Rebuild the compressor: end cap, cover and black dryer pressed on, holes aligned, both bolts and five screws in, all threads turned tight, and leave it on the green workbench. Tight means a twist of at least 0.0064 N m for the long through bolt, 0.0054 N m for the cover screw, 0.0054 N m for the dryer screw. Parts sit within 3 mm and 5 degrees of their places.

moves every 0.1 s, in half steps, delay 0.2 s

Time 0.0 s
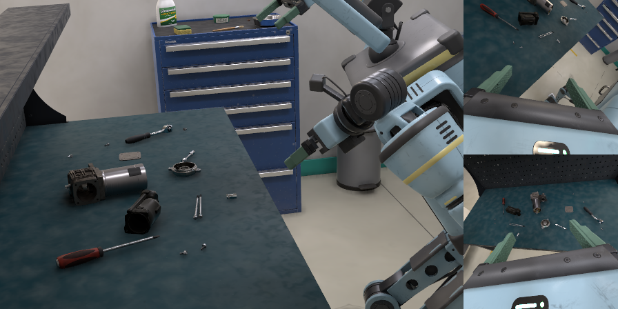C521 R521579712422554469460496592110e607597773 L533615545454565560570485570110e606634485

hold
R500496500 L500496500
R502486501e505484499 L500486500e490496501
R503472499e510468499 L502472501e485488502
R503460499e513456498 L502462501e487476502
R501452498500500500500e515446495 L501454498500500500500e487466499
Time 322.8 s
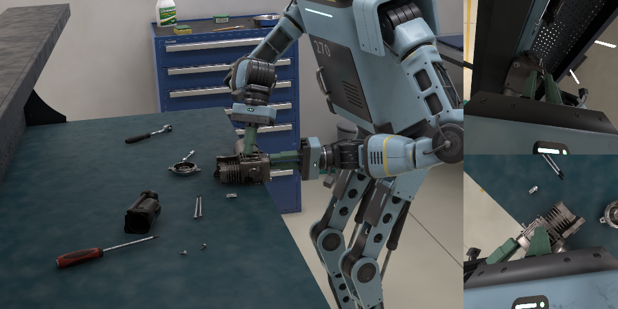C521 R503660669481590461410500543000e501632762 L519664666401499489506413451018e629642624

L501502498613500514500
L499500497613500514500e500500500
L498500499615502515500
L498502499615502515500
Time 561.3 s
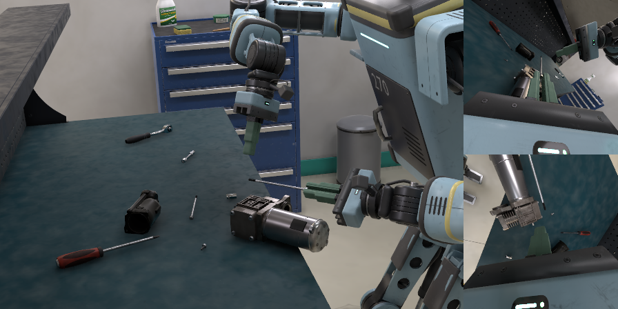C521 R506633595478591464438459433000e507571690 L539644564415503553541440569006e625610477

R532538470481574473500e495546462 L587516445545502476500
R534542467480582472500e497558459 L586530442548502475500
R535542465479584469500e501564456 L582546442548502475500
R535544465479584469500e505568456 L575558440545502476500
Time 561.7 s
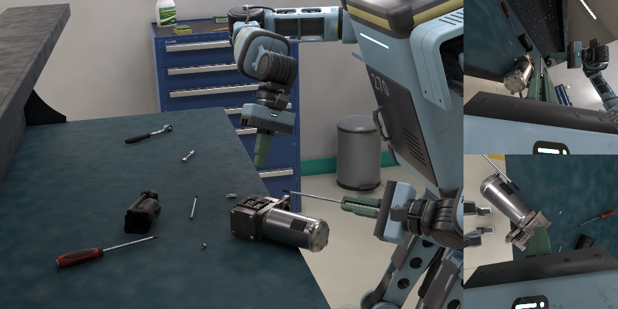C521 R512641589477591464407469480000e506580682 L557648552417501556529415544006e626592472

R535544465479584469500e510570457 L570566442542502476500
R530550469481576473500 L547562460536502479500
R526564476485562479500 L514548485526500483500
R518554485489540487500 L491530499515500490500
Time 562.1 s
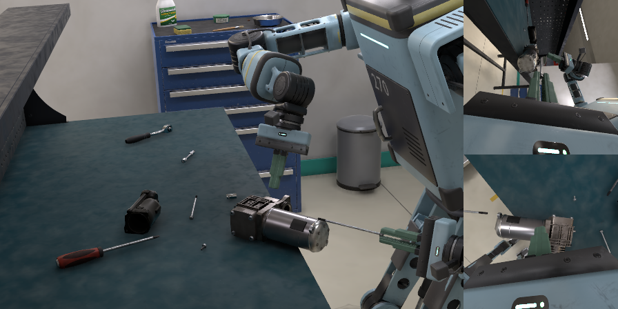C521 R519651581476591466410492542000e508596673 L572661540418499558512402515006e628594472

L492512502505500496500
R501504498498504499500
R500500500
hold
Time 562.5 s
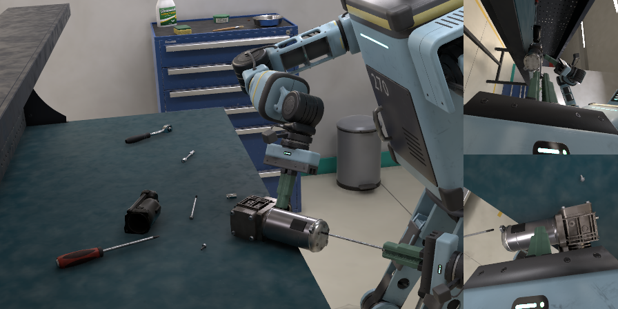C521 R521658579475591466419500558000e510604671 L571664540418499558507401509006e629598473

R500502500
R500508500
R500512500
R500514500
R500514500 L500500500
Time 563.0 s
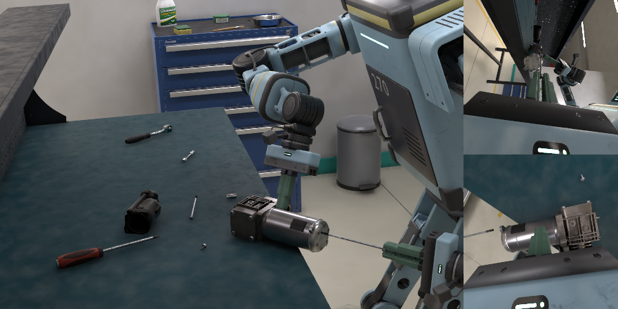C521 R521659579475591466419500558000e511605671 L571664540418499557507401509006e629598473

R500512500
R500516500
R500518500
hold
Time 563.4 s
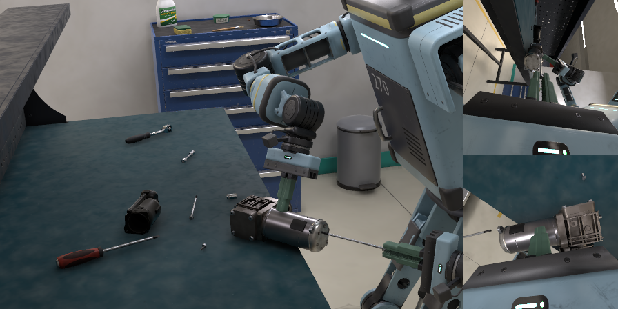C521 R521661579475590465419500558000e511605671 L571664540418499557508401509006e629598473

hold
R500520500 L488500504501502498500
L479498508503504499500
L485498505502504501500
L496500500
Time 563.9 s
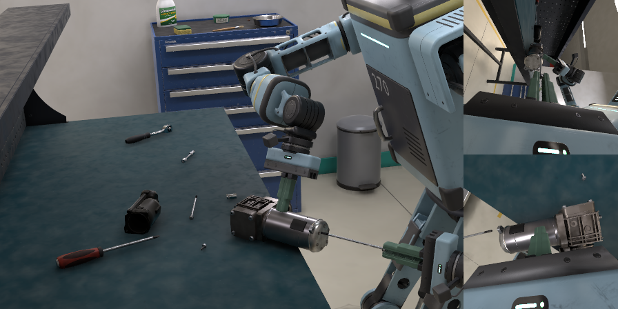C521 R521661579474590465419500558000e511605671 L569664541419499558507401508006e628598474

hold
hold
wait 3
L497500498
hold
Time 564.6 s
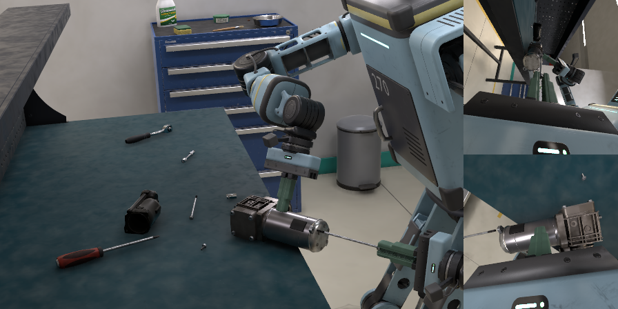C521 R521661579475590465419500558000e511605671 L568664542420498559508401508006e628598474

L497500498
hold
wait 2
L495500501
L491500504
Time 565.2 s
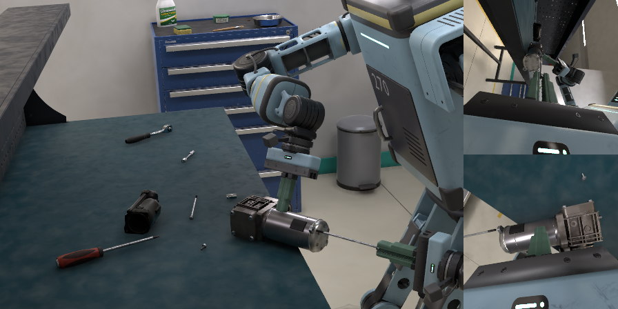C521 R521661579475590465419500558000e511605671 L568664542420498559508401508006e628598473

L489500503
L489500503
L490500506
L498500499
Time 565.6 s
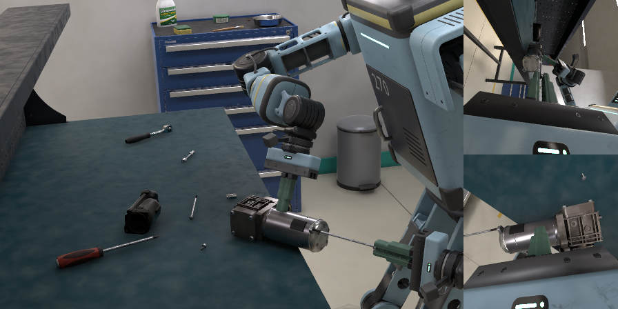C521 R521661579475590465419500558000e511605671 L566664542420498559508401508006e628599474

hold
hold
hold
hold
hold
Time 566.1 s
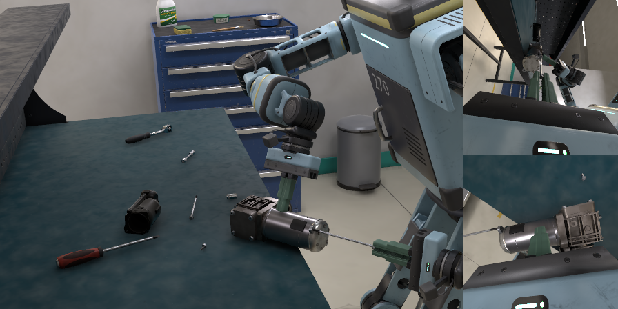C521 R521661579474590465419500558000e511605671 L566664542420498559508401508006e628599474

L505500496
L509500493
L506502494
L502502497
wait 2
